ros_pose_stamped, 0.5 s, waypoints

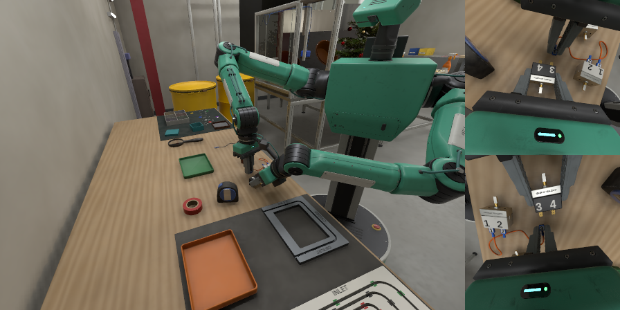R 512 -329 32, 2 5 -100, 97 -26 0, 9. L 546 -272 23, -19 -67 -71, -96 27 0, 44. Camera 1108 10 479, -72 -50 -48, -55 83 -4
right_pose: {position: {x: 0.5121, y: -0.3291, z: 0.0322}, orientation: {x: -0.793, y: -0.608, z: -0.024, w: 0.016}}
right_gripper: {position: 0.0092}
left_pose: {position: {x: 0.5459, y: -0.2721, z: 0.0230}, orientation: {x: 0.561, y: -0.737, z: 0.229, w: 0.300}}
left_gripper: {position: 0.0445}

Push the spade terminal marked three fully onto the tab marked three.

right_pose: {position: {x: 0.5136, y: -0.3243, z: 0.0298}, orientation: {x: -0.790, y: -0.612, z: -0.028, w: 0.015}}
right_gripper: {position: 0.0002}
left_pose: {position: {x: 0.5456, y: -0.2721, z: 0.0231}, orientation: {x: 0.561, y: -0.737, z: 0.229, w: 0.300}}
left_gripper: {position: 0.0315}
